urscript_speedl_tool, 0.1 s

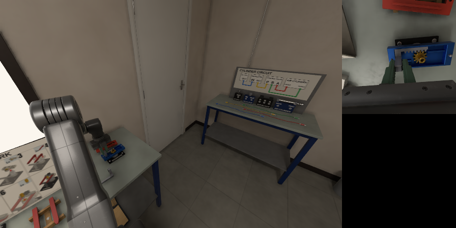R -456 631 584, 0 100 0, 65 0 76, 15. Base. Camera 713, 0 49 87, 100 0 0

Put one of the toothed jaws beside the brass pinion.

speedl(in_tool([0.000, 0.000, 0.000, 0.00, 0.00, 0.00]), a=5)
rq_move(172)
set_base([0.000, 0.000, 0.00])
